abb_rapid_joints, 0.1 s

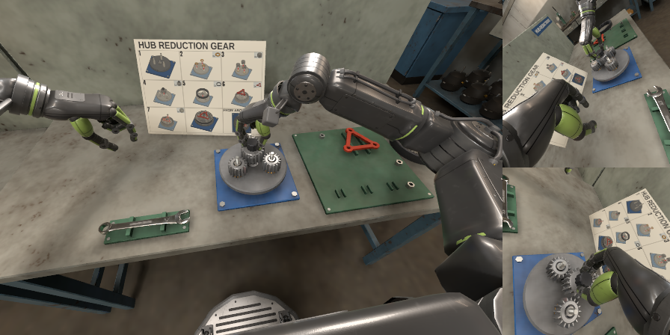R joints 77 41 -68 109 75 -71 17, 484 -78 118, -1 0 -100, 66 75 -1, 23, tips 15 29 124, 24 67 125, 6 67 125, -10 43 56, -22 42 50. L joints 62 55 -37 98 104 -81 -33, 482 225 172, 6 -16 -98, -35 92 -17, 17, tips 15 -24 124, 15 -69 125, 6 -44 75, -10 -40 66, -22 -39 60. Torso joints 354. Base. Head -9 50. Camera 100 -11 488, 63 -10 -77, -16 -99 0
T_ROB_R: MoveAbsJ [77.4,41.0,-67.6,108.5,75.0,-70.8,16.6], vmax, fine, tool0;
T_ROB_R: g_MoveTo 22.8;
T_ROB_R: Set_thumb [15.5,29.3,124.0];
T_ROB_R: Set_index [24.0,67.1,125.1];
T_ROB_R: Set_middle [5.9,66.9,124.8];
T_ROB_R: Set_ring [-10.1,42.9,55.7];
T_ROB_R: Set_little [-22.0,41.8,50.5];
T_ROB_L: MoveAbsJ [61.6,55.4,-37.1,97.6,103.6,-80.8,-33.1], vmax, fine, tool0;
T_ROB_L: g_MoveTo 17.2;
T_ROB_L: Set_thumb [15.0,-24.3,124.0];
T_ROB_L: Set_index [15.0,-69.1,125.1];
T_ROB_L: Set_middle [6.3,-43.8,74.5];
T_ROB_L: Set_ring [-10.1,-40.4,66.5];
T_ROB_L: Set_little [-21.6,-39.0,59.6];
Set_torso [354.3];
Set_base [0.0,0.0,0.0];
Set_head [-9.0,50.1];

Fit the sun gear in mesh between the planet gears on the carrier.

T_ROB_R: MoveAbsJ [76.6,41.1,-67.8,108.9,74.2,-70.2,16.8], vmax, fine, tool0;
T_ROB_R: g_MoveTo 7.6;
T_ROB_R: Set_thumb [17.1,61.3,110.0];
T_ROB_R: Set_index [21.1,49.0,119.1];
T_ROB_R: Set_middle [5.7,50.1,117.0];
T_ROB_R: Set_ring [-10.2,43.2,55.6];
T_ROB_R: Set_little [-21.6,41.8,50.4];
T_ROB_L: g_MoveTo 17.4;
T_ROB_L: Set_thumb [15.2,-24.0,124.0];
T_ROB_L: Set_index [15.4,-69.3,124.9];
T_ROB_L: Set_middle [6.2,-43.9,74.1];
T_ROB_L: Set_little [-20.8,-38.8,59.4];
Set_base [-0.1,0.1,0.0];
